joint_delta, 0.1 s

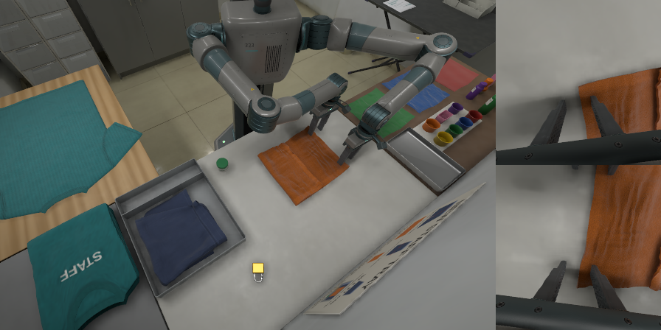R joints 86 -21 -97 99 -94 89 -85, 329 235 820, 3 -6 -100, 42 -90 7, 52. L joints 103 60 -117 121 -92 69 -95, 505 319 820, 3 -7 -100, 42 -90 7, 52. Torso joints 624. Base. Camera 1015 -195 1715, -51 8 -85, 14 99 1

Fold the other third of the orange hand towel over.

R499500499499499499499500 L498500499501498499502500 B500500500
